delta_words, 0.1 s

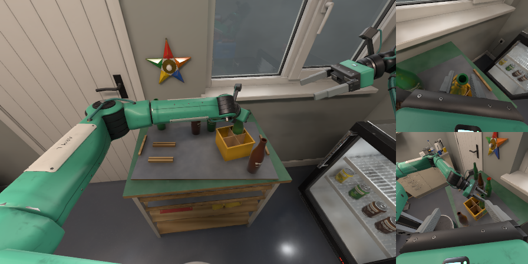R 357 231 454, -87 49 12, 19 11 98, 110. L 204 434 584, 52 61 60, 75 0 -66, 39. Camera 629, 0 68 73, 100 0 0

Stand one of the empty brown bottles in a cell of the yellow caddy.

R right 0 tipaway 0 L left 4 up 30 near 18 cw 1
